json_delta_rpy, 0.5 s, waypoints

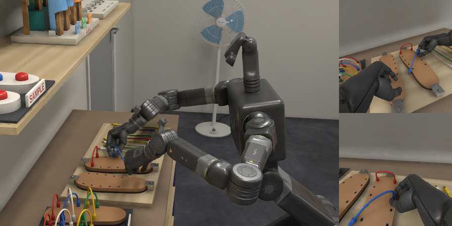R 579 25 55, 17 57 -81, 96 -29 0, 3, tips 17 34 124, 16 59 125, 6 45 63, -10 43 56, -22 42 51. L 483 210 87, -7 -46 -88, -99 15 0, 10, tips 15 -29 125, 15 -64 125, 7 -43 74, -10 -41 66, -22 -39 60. Base. Camera 469 1746 911, -6 -93 -37, -100 5 3

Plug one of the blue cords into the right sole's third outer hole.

{"right": {"position": {"x": 0.0, "y": -0.5, "z": 6.0}, "rotation": {"roll": -4.7, "pitch": 1.1, "yaw": 0.0}, "grip": 0.04, "thumb": {"thumb_x": 0.1, "thumb_y": -0.8, "thumb_z": 0.0}, "index": {"index_x": -1.0, "index_y": 2.0, "index_z": -1.0}, "middle": {"middle_x": -0.1, "middle_y": 0.0, "middle_z": 0.5}, "ring": {"ring_x": -0.1, "ring_y": 0.1, "ring_z": -0.1}, "little": {"little_x": 0.3, "little_y": 0.1, "little_z": -0.1}}, "left": {"position": {"x": -0.3, "y": -0.3, "z": 0.3}, "thumb": {"thumb_x": 0.0, "thumb_y": -0.4, "thumb_z": 0.3}, "index": {"index_x": -0.1, "index_y": 0.2, "index_z": 0.0}, "middle": {"middle_x": 0.0, "middle_y": 0.0, "middle_z": -0.5}, "ring": {"ring_x": 0.0, "ring_y": 0.0, "ring_z": 0.1}, "little": {"little_x": 0.1, "little_y": 0.1, "little_z": 0.0}}, "base": {"forward": 0.0, "left": 0.1, "turn_left": 0.0}}
